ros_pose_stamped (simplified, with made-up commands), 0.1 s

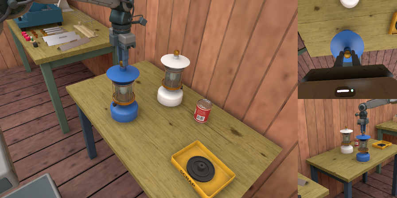R 637 1 283, -1 -1 -100, -4 -100 1, 24. Base. Camera 257 -586 661, 52 58 -63, 77 -64 5
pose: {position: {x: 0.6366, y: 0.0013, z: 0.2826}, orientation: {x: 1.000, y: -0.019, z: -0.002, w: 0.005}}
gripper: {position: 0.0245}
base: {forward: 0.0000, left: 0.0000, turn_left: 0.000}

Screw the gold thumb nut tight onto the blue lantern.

pose: {position: {x: 0.6367, y: 0.0013, z: 0.2847}, orientation: {x: 1.000, y: -0.019, z: -0.001, w: 0.005}}
gripper: {position: 0.0201}
